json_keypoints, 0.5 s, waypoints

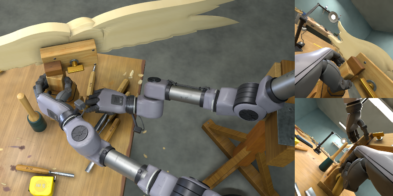R 651 -71 992, 77 16 -62, 56 30 77, 0, tips 21 44 80, 20 47 124, 5 44 75, -11 40 66, -27 38 60. L 723 -50 1177, 35 -90 -26, -94 -35 -3, 44, tips 15 -17 124, 23 -77 125, 5 -75 125, -13 -77 121, -33 -71 109. Base. Camera 328 326 2035, 13 -44 -89, -93 -37 4
{"right": {"points": [558.6, -89.8, 1066.6, 645.3, -73.6, 984.6, 656.5, -67.7, 1000.1], "thumb": [20.9, 44.3, 80.4], "index": [20.4, 46.9, 124.5], "middle": [5.0, 43.7, 74.7], "ring": [-11.3, 39.7, 66.5], "little": [-27.0, 37.6, 59.6]}, "left": {"points": [681.7, 58.2, 1208.6, 693.5, -61.2, 1176.5, 753.2, -38.7, 1178.4], "thumb": [14.7, -17.1, 124.0], "index": [23.2, -76.8, 125.0], "middle": [5.0, -75.2, 125.1], "ring": [-13.5, -77.2, 121.1], "little": [-33.0, -70.5, 109.4]}, "base": [0.0, 0.0, 0.000]}

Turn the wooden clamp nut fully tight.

{"right": {"points": [567.1, -111.0, 1071.2, 653.6, -95.7, 988.9, 664.9, -89.7, 1004.3], "thumb": [21.2, 44.6, 81.0], "index": [20.5, 47.0, 124.4], "middle": [5.0, 43.7, 75.2], "ring": [-11.6, 39.3, 67.2], "little": [-26.9, 37.8, 60.0]}, "left": {"points": [683.5, 48.5, 1209.1, 702.4, -68.2, 1177.2, 747.6, -51.3, 1178.8], "thumb": [17.9, -49.3, 115.2], "index": [22.3, -60.8, 122.3], "middle": [5.0, -65.1, 122.6], "ring": [-13.6, -74.0, 120.6], "little": [-33.4, -70.3, 109.4]}, "base": [-0.1, 0.1, 0.001]}
